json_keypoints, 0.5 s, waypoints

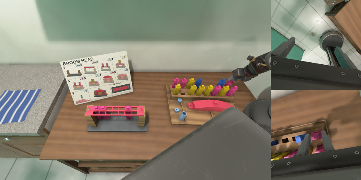R 317 -899 152, 36 -22 -91, -53 -85 0, 31. L 420 473 428, 0 0 -100, 0 -100 0, 110. Base. Head -30 50. Camera 117 -39 756, 56 -32 -77, -50 -87 0
{"right": {"points": [274.0, -871.7, 260.7, 330.3, -877.0, 151.9, 303.3, -920.1, 151.9]}, "left": {"points": [419.6, 473.2, 547.6, 419.5, 408.1, 427.7, 419.5, 538.1, 427.6]}, "base": [0.0, 0.0, 0.000], "head": [-0.523, 0.872]}

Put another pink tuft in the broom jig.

{"right": {"points": [274.0, -871.9, 250.7, 322.3, -890.4, 141.9, 311.6, -907.3, 141.9]}}
